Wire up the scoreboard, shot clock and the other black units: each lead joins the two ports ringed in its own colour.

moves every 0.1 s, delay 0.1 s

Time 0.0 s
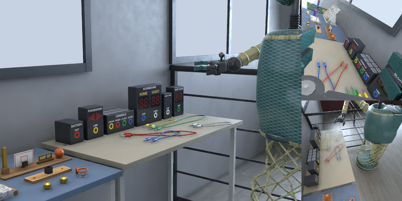C508 R571537795410507456456486589112e724489866

hold
B500500502
B500500507
B500500513
R499500499 B500500520
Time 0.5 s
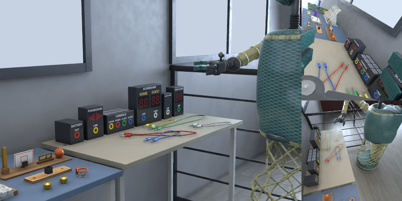C508 R569537794411507455454486588112e723489866

B500500527
R499500499 B500500534
B500500540
R499500499 B500500546
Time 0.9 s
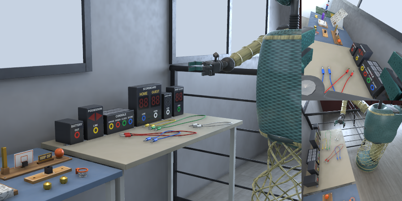C508 R561537784415507447447486584112e709489869

R499500499 B500500552
B500500557
B500500562
B500500567
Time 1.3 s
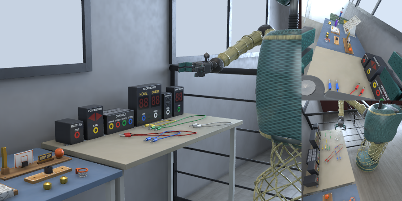C508 R547537765425507434434486574112e682489873

B500500571
R499500498 B500500574
B500500577
B500500580
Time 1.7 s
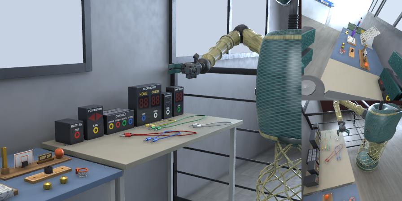C508 R535537736441507420420486558112e643489870

B500500583
B500500584
B500500585
B500500585
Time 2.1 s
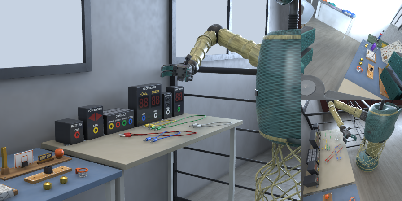C508 R529537700462507408408486536112e601488857

B500500585
B500500585
B500500584
B500500582
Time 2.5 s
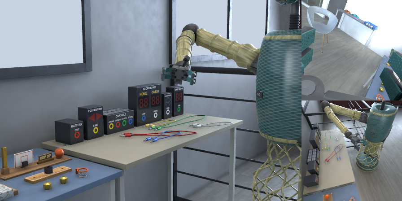C508 R532537663487507401402486512112e561488833

B500500579
B500500577
B500500574
B500500570
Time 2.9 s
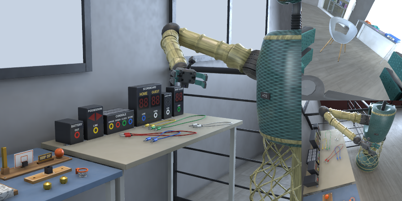C508 R543537630511507401402486488112e531488802

B500500565
B500500560
B500500555
R500500501 B500500550
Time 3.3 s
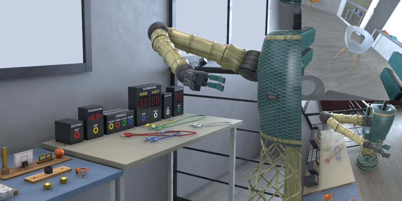C508 R557537606529507405406486470112e512488772

B500500545
B500500538
B500500532
B500500525
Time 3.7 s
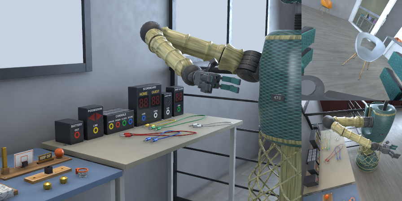C508 R569537592541507409410486458112e503489750

R500499501 B500500519
B500500512
R500500501
B505500501
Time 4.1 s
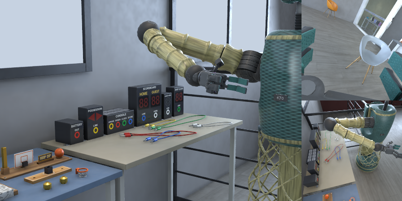C508 R574537587546507411412486454112e500489739

B514500500
B524500500
B534500499
B544500499
